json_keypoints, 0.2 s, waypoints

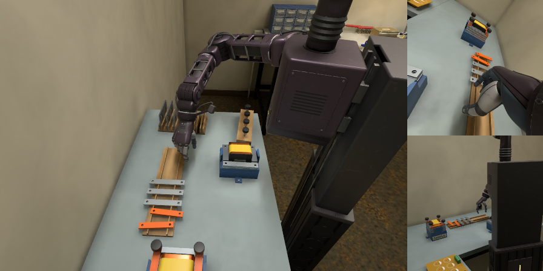R 348 55 93, -14 -10 -99, 5 99 -11, 31, tips 12 9 105, 12 69 105, 5 36 62, -8 34 56, -18 33 50. Base. Camera 115 569 662, 26 -71 -66, -94 -35 1
{"arm": {"points": [364.9, 67.0, 211.1, 346.7, 29.9, 95.6, 349.1, 80.4, 90.2], "thumb": [12.0, 9.4, 104.7], "index": [12.4, 69.3, 105.3], "middle": [5.5, 36.5, 62.4], "ring": [-8.4, 33.9, 55.6], "little": [-18.3, 33.0, 49.6]}, "base": [0.0, 0.0, 0.000]}

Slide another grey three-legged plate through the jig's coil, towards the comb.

{"arm": {"points": [419.2, 28.9, 204.0, 431.9, -6.6, 87.3, 447.6, 41.6, 85.4], "thumb": [12.1, 9.2, 104.7], "index": [12.4, 69.5, 105.3], "middle": [5.7, 36.7, 61.6], "ring": [-8.4, 33.7, 55.1], "little": [-18.0, 33.3, 49.2]}, "base": [-0.4, -0.1, 0.000]}
